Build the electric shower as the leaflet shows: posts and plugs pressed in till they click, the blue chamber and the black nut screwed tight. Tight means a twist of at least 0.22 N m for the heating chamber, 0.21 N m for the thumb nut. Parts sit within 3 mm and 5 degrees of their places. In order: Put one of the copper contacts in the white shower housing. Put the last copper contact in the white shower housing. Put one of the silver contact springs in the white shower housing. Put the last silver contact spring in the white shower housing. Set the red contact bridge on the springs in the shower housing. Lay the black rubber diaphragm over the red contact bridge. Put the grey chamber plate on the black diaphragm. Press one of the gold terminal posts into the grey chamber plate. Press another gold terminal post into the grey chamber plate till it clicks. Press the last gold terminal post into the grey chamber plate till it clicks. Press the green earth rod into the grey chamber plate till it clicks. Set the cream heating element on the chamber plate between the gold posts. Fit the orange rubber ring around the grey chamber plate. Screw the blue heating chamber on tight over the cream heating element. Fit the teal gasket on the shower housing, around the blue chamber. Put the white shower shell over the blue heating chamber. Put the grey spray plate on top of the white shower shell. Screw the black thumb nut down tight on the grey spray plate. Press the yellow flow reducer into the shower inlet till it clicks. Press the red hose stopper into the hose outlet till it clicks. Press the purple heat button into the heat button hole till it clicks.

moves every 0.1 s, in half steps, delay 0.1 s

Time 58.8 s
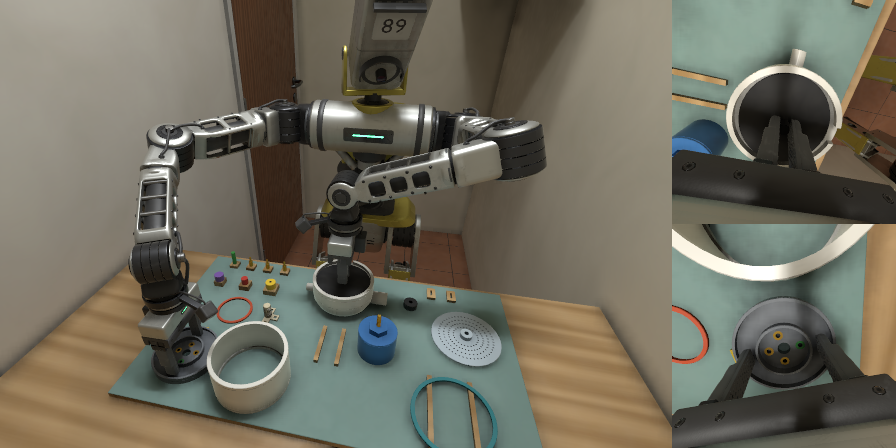C533 R430643357500600500484500401076e414566424 L505630396500600500519500598012e572550384

R500500500500500500497
hold
R500500500500500500497
hold
R500500500500500500497
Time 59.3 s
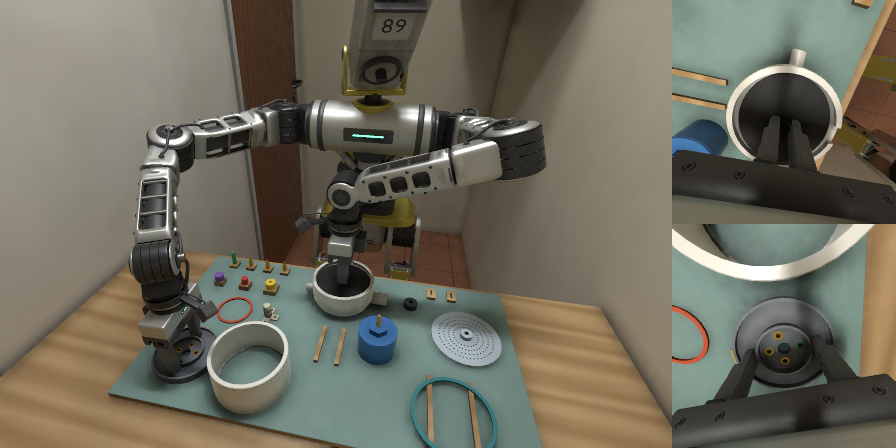C533 R430643357500600500484500401068e414566424 L505630396500600500519500598012e572550384

hold
R500500500500500500497
hold
hold
R498500500500500500496
R498500500500500500508
R500500500
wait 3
R500500500500500500490 L500502500500498500510
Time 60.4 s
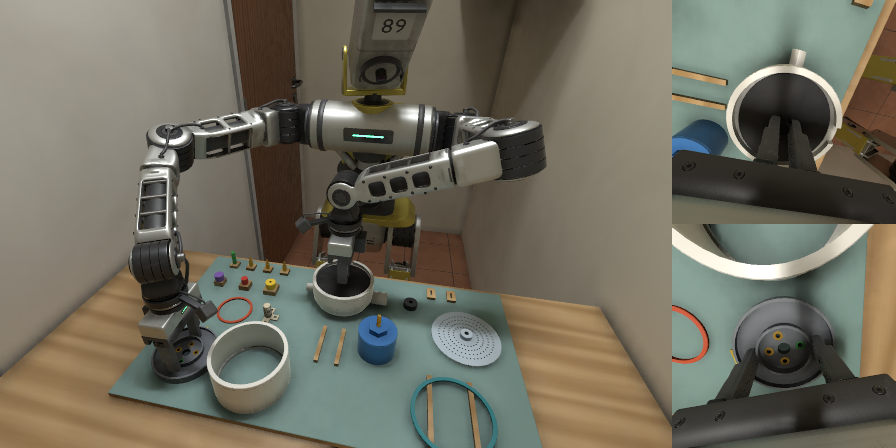C533 R430643357500600500484500401066e414566424 L505630396500600500519500598012e572551384

hold
L500502500500500500500
hold
R500490500 L500490500
R500472502 L500474500
R502454516 L506460484500496500500
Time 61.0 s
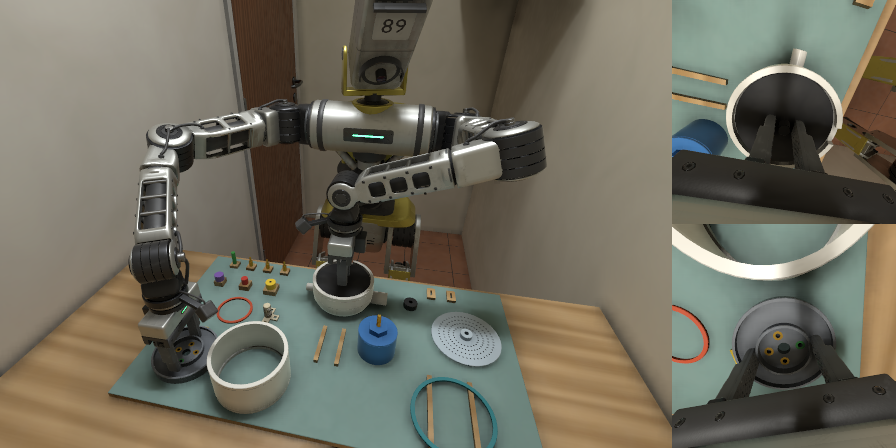C533 R430642357500600500484500401065e414565424 L505630396500600500519500598022e572550384

R506446543 L516454463500488500500
R509446571 L524458438500482500500
R513452592 L532466417500476500500
R518458600500502500500e456474574 L538478405500472500517
R522462603 L540486401498470500500
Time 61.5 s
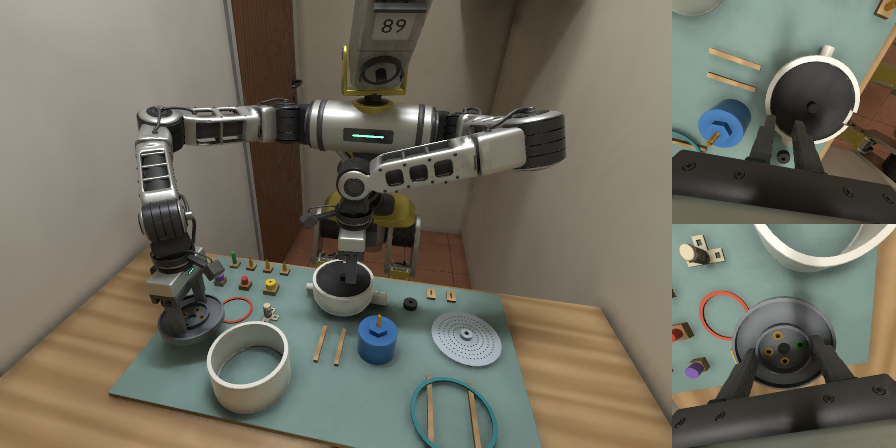C533 R432629371500600500485500401065e405558436 L510619384500600500507500600022e580546384

R534466600 L540492401498472500540
R551472594 L538494403500472500540
R568478583 L538494405500472500523
R583488571502502500500 L537494407500472500500
R592494562e513482475 L532494423498478498500
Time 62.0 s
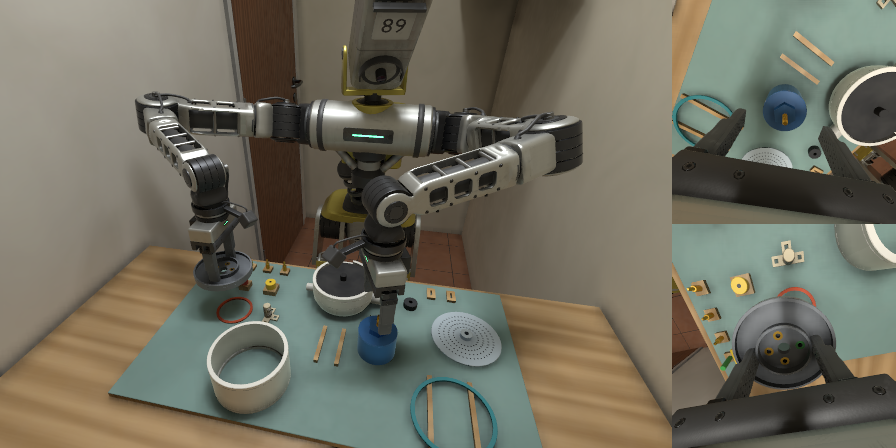C533 R445621398499600499483499401065e398555451 L522616356500600500477500597092e587549384

R599498552e521480456 L522498446498484498500
R604498543502502498500e535478435 L511498469498492500500
R608496527e550474419
R610494509e567474408
R610490489e582478406 L500500500500500500500
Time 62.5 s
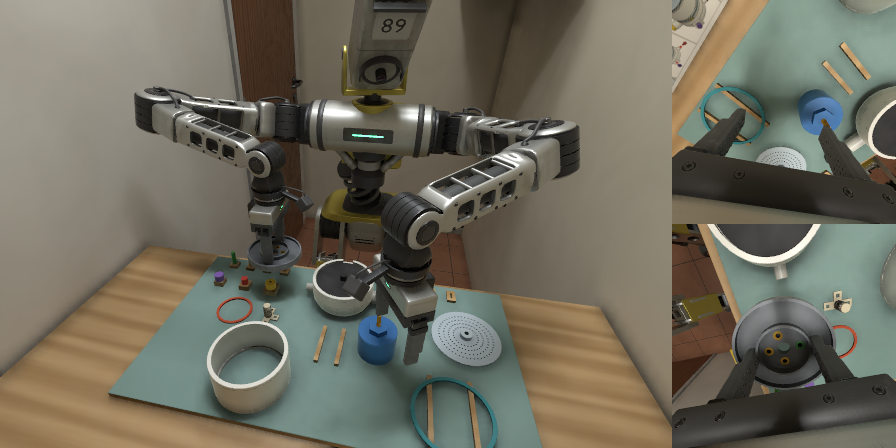C533 R472620409499600500482500402065e409549433 L526615345500600500468500595092e586550384

R607488471e587482412
R605488458500502498500e592486423
R597494453
R587504454
R564516466
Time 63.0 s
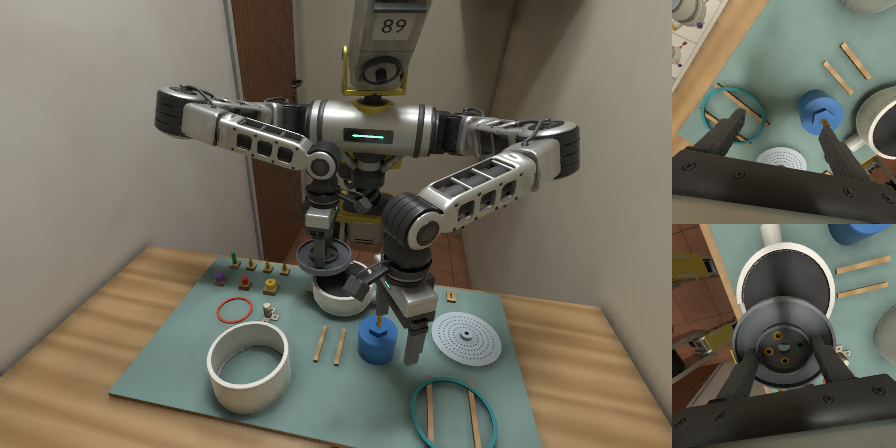C533 R497618401499600501481501402065e429546416 L526615345500600500468500595092e586550384

R532528483
R507528495
R498516498
hold
hold
